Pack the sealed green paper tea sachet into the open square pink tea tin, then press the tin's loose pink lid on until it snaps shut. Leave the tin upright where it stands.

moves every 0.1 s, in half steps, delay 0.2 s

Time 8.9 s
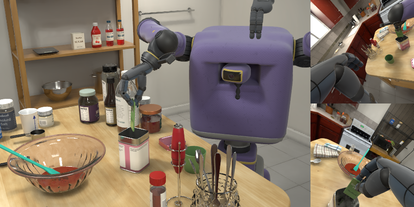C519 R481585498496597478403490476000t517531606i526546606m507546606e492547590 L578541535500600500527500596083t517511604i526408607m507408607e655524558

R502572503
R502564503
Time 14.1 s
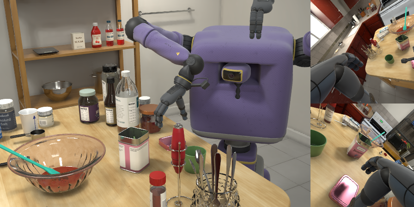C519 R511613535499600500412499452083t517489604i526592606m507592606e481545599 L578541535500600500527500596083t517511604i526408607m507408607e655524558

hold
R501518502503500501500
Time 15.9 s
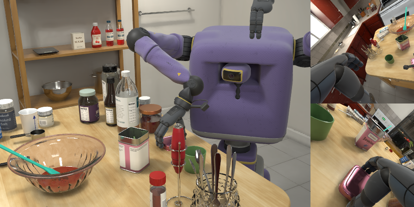C519 R511632535499600501412500452079t517494605i526589606m507589606e482555593 L578541535500600500527500596083t517511604i526408607m507408607e655524558

Rt501532501i500479501m500488502
R501494502t501535499i500475500m500486501
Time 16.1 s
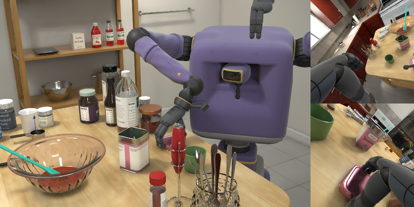C519 R511632535499600501412500452078t517495605i526589606m507589606e482555593 L578541535500600500527500596083t517511604i526408607m507408607e655524558

R500478500
R500456500500498500500
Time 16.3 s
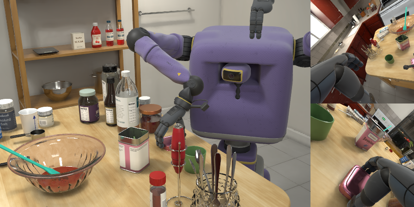C519 R511632535499600501412500452076t517497606i526588607m507588607e482555593 L578541535500600500527500596083t517511604i526408607m507408607e655524558

R498434497499492503500e498466515
R496416493500486504500e500452522
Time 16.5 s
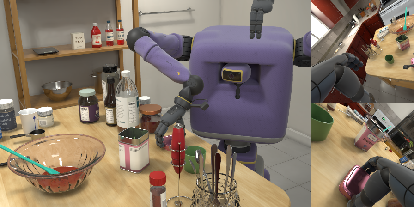C519 R511629535499600501412500452075t517497606i526588607m507588607e482553595 L578541535500600500527500596083t517511604i526408607m507408607e655524558

R490406488500480504500
R485402481500476507500
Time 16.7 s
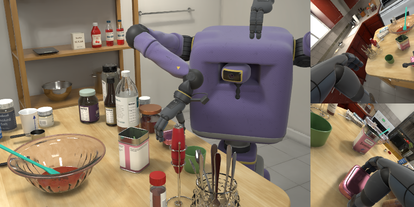C519 R510622534498600501414499449075t517497606i526588607m507588607e482547597 L578541535500600500527500596083t517511604i526408607m507408607e655524558

R471410466500476507500
R459424450500474507500
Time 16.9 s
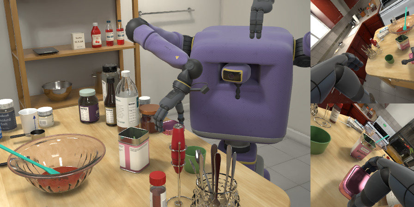C519 R509611532496600501419497442075t517497606i526588607m507588607e481543600 L578541535500600500527500596083t517511604i526408607m507408607e655524558

R448446436500474507500e499496503
R440464429498476508500e503506493
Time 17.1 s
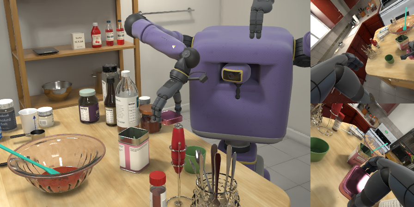C519 R505602528493600500424495435075t517497606i526588607m507588607e480541602 L578541535500600500527500596083t517511604i526408607m507408607e655524558

R437476424498476508500e505518485
R437484424498476508500e509524477
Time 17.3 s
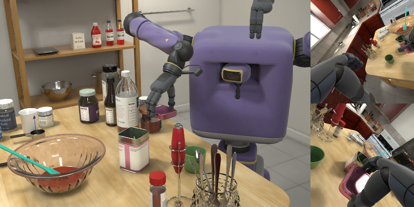C519 R499597520491600500431494428075t517497606i526588607m507588607e480541602 L577541535500600500527500596083t517511604i526408607m507408607e655524558

R440490429497478507500
R448496436499482506500
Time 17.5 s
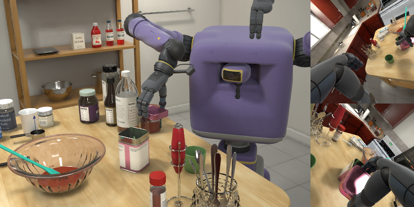C519 R492595512488599499438492422075t517497606i526588607m507588607e481544600 L577541535500600500527500596083t517511604i526408607m507408607e655524558

R459498450498486504500
R473500465498490504500
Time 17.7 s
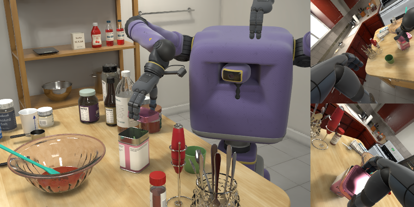C519 R485595504486599498444490418075t517497606i526588607m507588607e482547597 L577541535500600500527500596083t517511604i526408607m507408607e655524558

R486498485
hold
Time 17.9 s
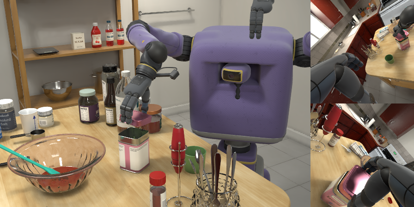C519 R481595499485599497448489415075t517497606i526588607m507588607e483549595 L577541535500600500527500596083t517511604i526408607m507408607e655524558

hold
hold
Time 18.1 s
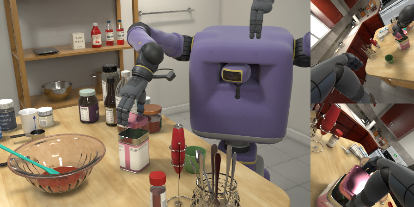C519 R480595498484599497449489415075t517497606i526588607m507588607e483550595 L577541535500600500527500596083t517511604i526408607m507408607e655524558

R501498502
hold
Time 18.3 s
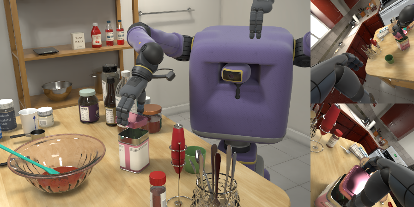C519 R480595498484599496449489415075t517497606i526588607m507588607e483550595 L578541535500600500527500596083t517511604i526408607m507408607e655524558

R505504504
R510512508502500499500
R513520509503500498500
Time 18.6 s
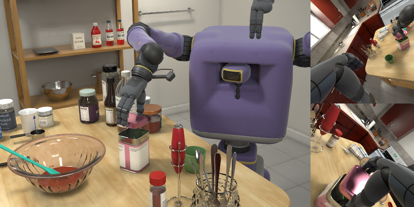C519 R480595498484599496449489415075t517497606i526588607m507588607e483550595 L577541535500600500527500596083t517511604i526408607m507408607e655524558

R513520509503500498500
R510520508
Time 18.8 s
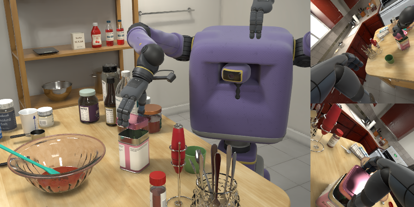C519 R481597498485599497449490414075t517497606i526588607m507588607e483551595 L578541535500600500527500596083t517511604i526408607m507408607e655524558

R504520507
R499516506
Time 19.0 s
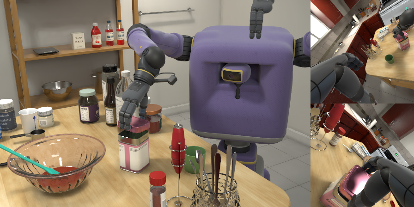C519 R482599499485599498449491414075t517497606i526588607m507588607e483551594 L577541535500600500527500596083t517511604i526408607m507408607e655524558

R493506507
R490500504e505500497
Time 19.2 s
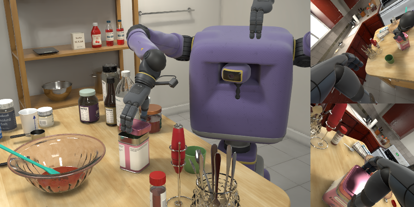C519 R482602499485599498449491414075t517497606i526588607m507588607e482552594 L578541535500600500527500596083t517511604i526408607m507408607e655524558

R492496498
R494498494502500492500
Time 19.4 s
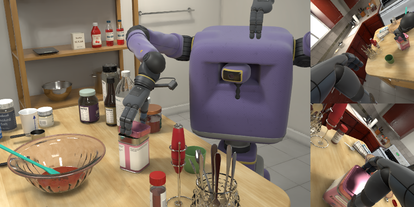C519 R481603500486599498449491414075t517497606i526588607m507588607e482552595 L577541535500600500527500596083t517511604i526408607m507408607e655524558

R492504495507500474500
R492508498506500472500
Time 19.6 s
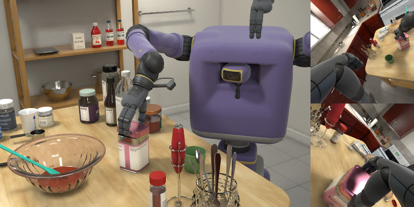C519 R480603499486599498449492414076t517497606i526588607m507588607e482553594 L578541535500600500527500596083t517511604i526408607m507408607e655524558

R496510500503500486500
R499508503
